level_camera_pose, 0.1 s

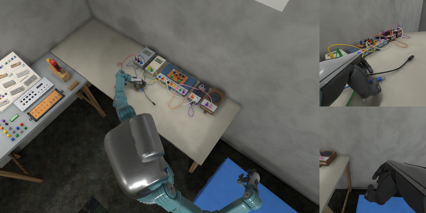R 455 1266 175, -24 86 45, 88 0 47, 9, tips 17 30 107, 18 64 108, 6 43 74. L -204 1507 912, 33 85 -41, -89 12 -45, 9, tips 18 -30 107, 18 -64 108, 6 -43 74. Base. Camera 1527, -3 90 44, 100 3 0
R614816294476586545588500547009t500500500i500500500m500500500 L449877478533585459411512455009t500500500i500500500m500500500 B500500500

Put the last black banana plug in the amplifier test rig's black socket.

L449882478535585459412515455009t500501500
